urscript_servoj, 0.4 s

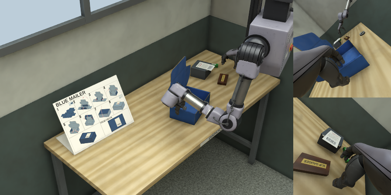R joints -41 52 105 5 -23 52, 328 -497 90, 9 -1 -100, 99 -13 9, 71, tips 14 4 124, 24 89 125, 5 90 125, -15 90 122, -37 89 109. L joints 0 13 110 65 -94 -72, 395 174 131, 7 -24 -97, -5 97 -25, 44, tips 15 -17 124, 23 -76 126, 5 -76 125, -13 -77 121, -34 -77 110. Torso joints 595. Base. Camera -286 1792 1451, 39 -71 -58, -88 -48 -1
servoj([-0.7238, 0.9132, 1.8378, 0.0950, -0.4056, 0.9116]) # right
rq_move(67) # right
set_thumb([0.014, 0.004, 0.124]) # right
set_index([0.024, 0.089, 0.125]) # right
set_middle([0.005, 0.090, 0.125]) # right
set_ring([-0.015, 0.090, 0.122]) # right
set_little([-0.037, 0.089, 0.109]) # right
servoj([0.0026, 0.2356, 1.9260, 1.1261, -1.6400, -1.2554]) # left
rq_move(139) # left
set_thumb([0.015, -0.017, 0.124]) # left
set_index([0.023, -0.076, 0.126]) # left
set_middle([0.005, -0.076, 0.125]) # left
set_ring([-0.013, -0.077, 0.121]) # left
set_little([-0.034, -0.077, 0.110]) # left
set_torso([0.595])
set_base([0.000, 0.000, 0.0000])

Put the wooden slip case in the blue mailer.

servoj([-0.7369, 0.9189, 1.8366, 0.0777, -0.3973, 0.9340]) # right
rq_move(68) # right
set_thumb([0.015, 0.004, 0.124]) # right
servoj([-0.0072, 0.2378, 1.9325, 1.1291, -1.6369, -1.2551]) # left
rq_move(140) # left
set_thumb([0.015, -0.018, 0.124]) # left
set_index([0.023, -0.076, 0.125]) # left
set_ring([-0.014, -0.077, 0.121]) # left
set_little([-0.035, -0.077, 0.110]) # left
set_base([-0.010, -0.003, 0.0254])
